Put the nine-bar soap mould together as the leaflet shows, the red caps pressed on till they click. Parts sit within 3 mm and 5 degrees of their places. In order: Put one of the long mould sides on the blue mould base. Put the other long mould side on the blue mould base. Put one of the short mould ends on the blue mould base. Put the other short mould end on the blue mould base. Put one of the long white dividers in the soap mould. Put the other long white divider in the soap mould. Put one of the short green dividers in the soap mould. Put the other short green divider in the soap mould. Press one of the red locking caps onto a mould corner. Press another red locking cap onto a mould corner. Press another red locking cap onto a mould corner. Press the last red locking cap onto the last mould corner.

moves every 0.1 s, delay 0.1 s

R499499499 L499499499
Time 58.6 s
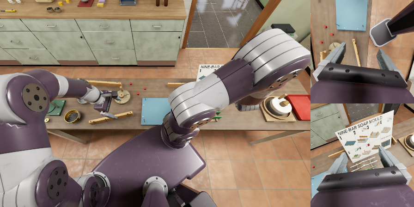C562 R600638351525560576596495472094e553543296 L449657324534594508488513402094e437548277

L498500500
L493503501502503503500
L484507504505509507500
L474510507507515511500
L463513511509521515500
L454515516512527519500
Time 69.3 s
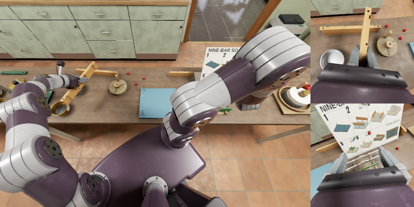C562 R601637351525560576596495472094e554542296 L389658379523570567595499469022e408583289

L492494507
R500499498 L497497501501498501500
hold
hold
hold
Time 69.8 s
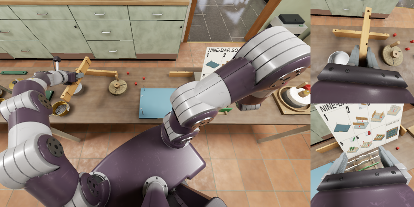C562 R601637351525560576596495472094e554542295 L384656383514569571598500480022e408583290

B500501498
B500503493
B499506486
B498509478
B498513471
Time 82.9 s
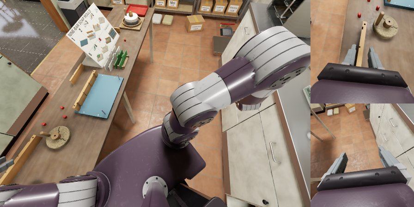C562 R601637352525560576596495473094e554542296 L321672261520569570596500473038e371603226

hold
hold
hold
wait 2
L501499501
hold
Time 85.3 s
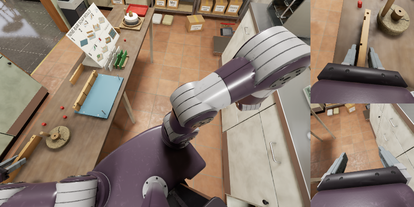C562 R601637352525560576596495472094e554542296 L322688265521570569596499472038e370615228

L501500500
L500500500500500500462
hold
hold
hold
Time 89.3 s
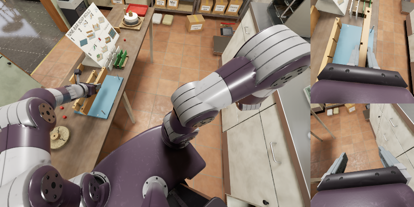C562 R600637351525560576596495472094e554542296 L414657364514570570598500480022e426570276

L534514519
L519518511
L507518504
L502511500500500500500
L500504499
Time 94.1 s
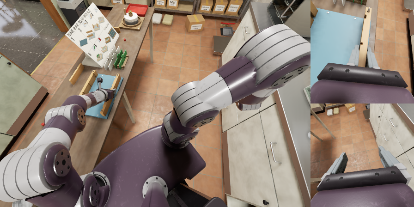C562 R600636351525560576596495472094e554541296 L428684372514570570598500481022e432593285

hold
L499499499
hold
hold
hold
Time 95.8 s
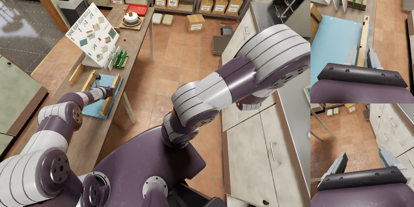C562 R600637351525560576596495472094e554541296 L428678372514570570598500481033e432586284

L459486524500500500500
L452497528
L453501527
L464501520501499500500
L476499513
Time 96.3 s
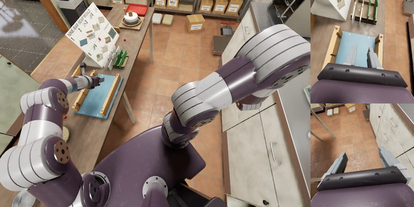C562 R600636351525560576596495473094e554541295 L409667385514570570598499480033e420583294

L488498505
L495498501
hold
hold
hold
B501500500
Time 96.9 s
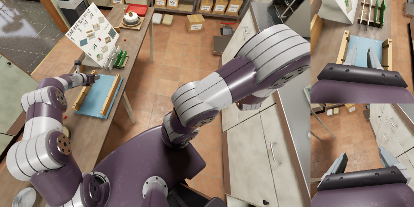C562 R600637351525560576596495472094e554541296 L402667389514570570598499481033e417586296

B506504500
B517510500
B529516500
B540521500
B547526499
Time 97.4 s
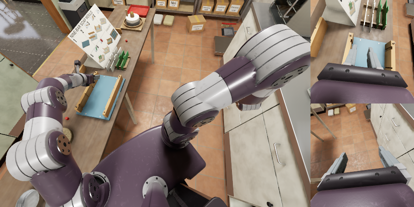C562 R599637352525560576596495473094e551541297 L401666389513569571598500482033e414586297

B552529499
B554530499
L500499499 B553529500
B547526500
B541523500
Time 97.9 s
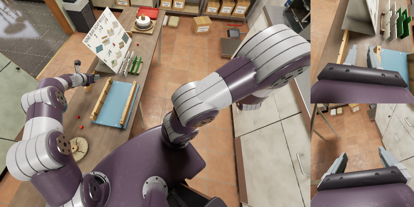C562 R601636351525560576596494472094e554541295 L402667389514570570598499481033e417586296

B531517500
B520511500
hold
hold
hold
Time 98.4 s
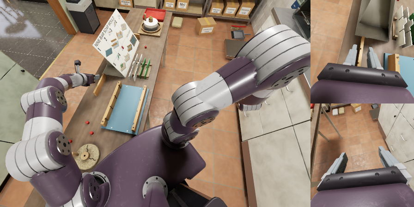C562 R601636350525560576596494472094e556541294 L403667388514570570598499481033e419586295

hold
hold
hold
hold
hold
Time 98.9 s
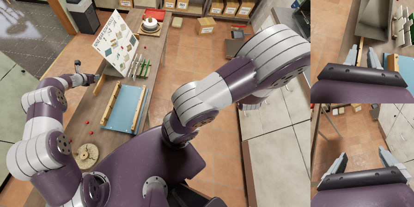C562 R600636351525560576596494473094e554541295 L402667389514570570598499481033e417586296

L500507502
L500518506
L500525507500501499500
L499524507
L499520504
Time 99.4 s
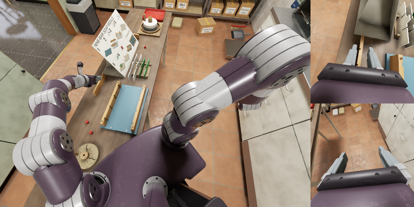C562 R600637351525560576596495472094e554541296 L402672391514570570598499481033e416593299

L500515501
L500512500
L500511499
L500512499
L500512499
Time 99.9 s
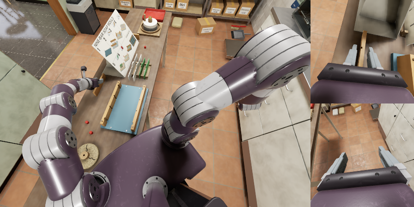C562 R600637351525560576596495472094e554541296 L402683393515570570598499481033e415601300

L500511499
L500509499
L499506499
hold
hold
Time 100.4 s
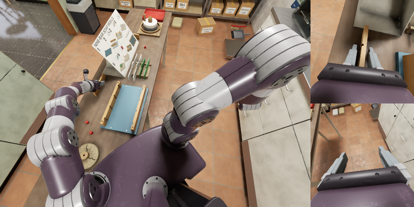C562 R600637351525560576596495472094e554541296 L402688393515570570598499481033e415607301

hold
L500501499
L500501499500500500467
hold
hold
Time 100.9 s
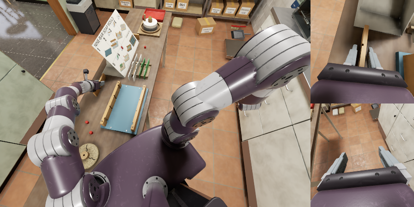C562 R600637351525560576596495472094e554541296 L402689393515570570598499481032e415606301

hold
L500499499
L500493499
L500485499
L500476498
L500470498
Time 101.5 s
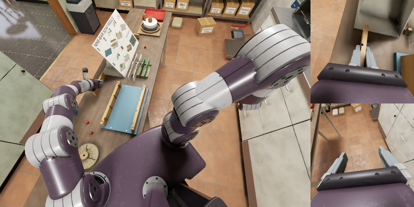C562 R601637351525560576596495472094e554541295 L402685393514570570598499481016e416604301

L500474498
L500482499
L499490499
hold
hold
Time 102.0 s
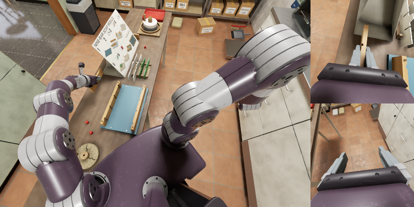C562 R600637351525560576596495472094e554541296 L402675393514570570598499481016e416595300

hold
L506492491501505500500
L512486482501510500500
L519479472500516500500
L525475462499522500500
L530476455499526500500
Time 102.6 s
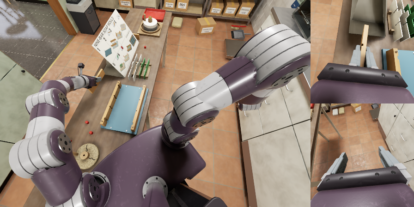C562 R601637351525560576596495472094e554541295 L407670386524569568595500468016e416588296

L532480452499528500500
L532486451499528500500
L533492450499528499500
L533496449499529499500
L531498449499529500500
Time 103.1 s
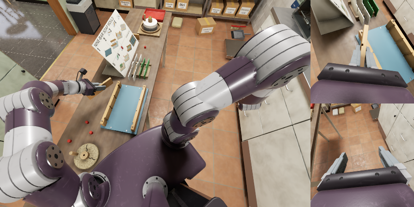C562 R600637351525560576596495472094e554541296 L422661364549570552572501431016e417575287

L530499450500528500500
L530500450500528499500
L529500451499528500500
L527500452499528500500
L528500450499528500500
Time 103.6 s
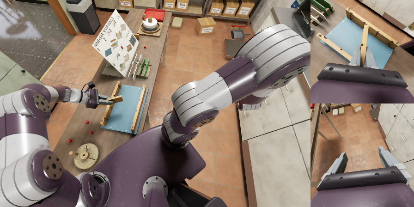C562 R600636351525560576596495472094e554541296 L440661335569570518525501403016e420570282

L527502451499527500500
L521509461499522500500
L514516472499516499500
L508519484500508499500
L503518493500503500500
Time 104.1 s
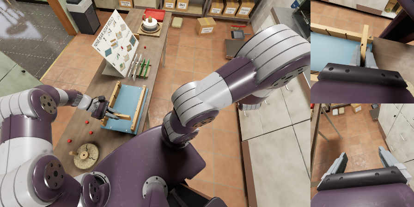C562 R600637351525560576596495472094e553541296 L452664314571570488482500402016e425569283

L500512497
L499504499
hold
hold
hold
L499500499500499500500
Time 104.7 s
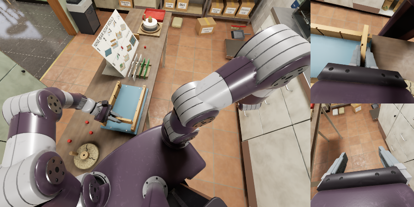C562 R600637351525560576596495472094e554541296 L453670312570570486480500402016e426572284

L499500500
L499501500499499500500
L499503500
L499505499
L499505499
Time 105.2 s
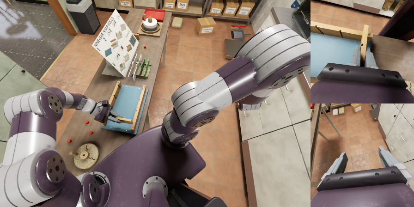C562 R600637351525560576596495472094e554541296 L453671312571569486481499402016e425573285

L499505499
L500505499
L500505499
L499505500
L499505500
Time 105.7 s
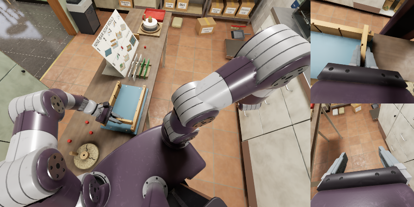C562 R600637351525560576596495472094e554541296 L453674312571569486481499402016e425575286

L499505499
L499505499
L499505499
L500505499
L500505499
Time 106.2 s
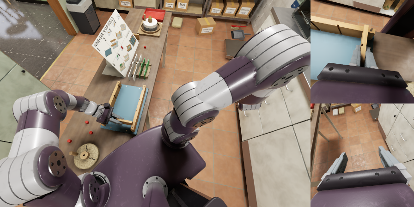C562 R600637351525560576596495472094e554541296 L453677312571569486481499402016e424578287

L499505499
L499505499
L499505499
L499505499
L499505499
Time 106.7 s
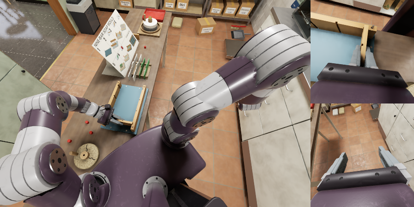C562 R600637351525560576596495472094e554541296 L453680312571569486481499402016e424580288

L499505499
L499505500
L500505499
L500504499
L499504499
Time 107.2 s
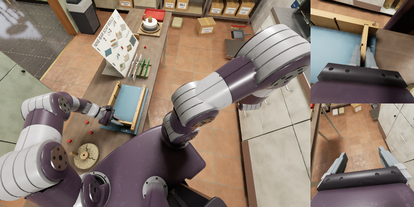C562 R600637351525560576596495472094e554541296 L453683312571569486481499402016e424583289

L499505499
L499499499
hold
L500500499500500500500
hold
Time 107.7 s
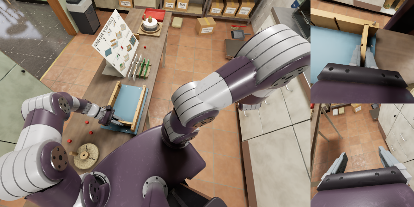C562 R600637351525560576596495472094e554541296 L453683312571569486481499402016e423583289

hold
hold
L499500500500500500510
hold
hold
hold
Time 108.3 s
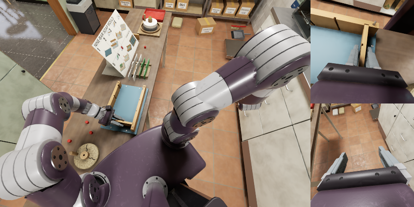C562 R600637351525560576596495472094e554541296 L453684312571569486481499402026e423583289

L499493499
L500481499
L498466498
L495453497500499500500
L486450495500493499503
L474458492500482498500
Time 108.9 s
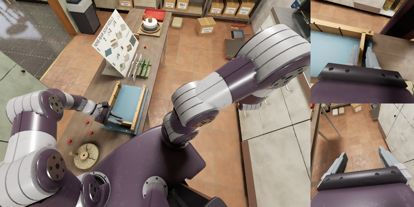C562 R600637351525560576596495472094e554541296 L452670312571570487482499402026e425572284

L464465490500474498503
L458468489500472497500
L456470488500471497503
L455470488500471498500
L454470488500471498500
